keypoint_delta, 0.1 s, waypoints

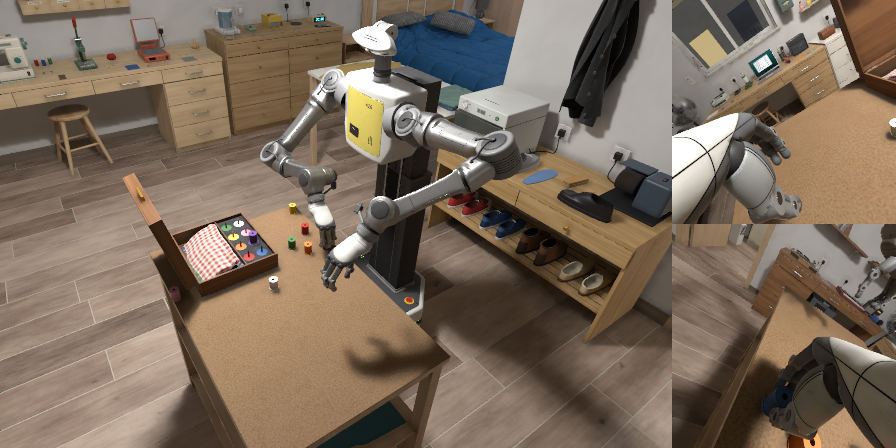R -10 1003 1262, 0 100 0, 40 0 -92, 23, tips 15 31 134, 25 70 135, 7 69 136, -11 64 132. L 25 861 917, -11 99 0, 78 9 62, 50, tips 13 -18 134, 25 -83 136, 7 -83 135, -11 -84 131. Base. Camera 1054, 1 59 81, 100 -2 0

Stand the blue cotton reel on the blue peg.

R471450491505500486494501513t501515496i499492498m500495498r500501500 L500500500496499498503500503t500500500i501500500m500499500 B500500500
